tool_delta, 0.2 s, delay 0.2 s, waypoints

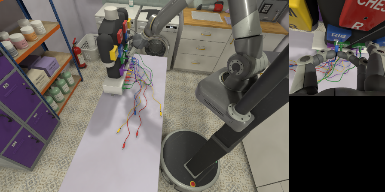R -89 572 883, -59 77 22, 13 -18 97, 3, tips 0 -16 159, 30 94 177, 0 11 161, -30 95 177. Base. Camera 887, 3 76 64, 100 -3 0

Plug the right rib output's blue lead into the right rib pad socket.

R501501501499494501497t500519486i500500500m500472478r500500500 B500500500
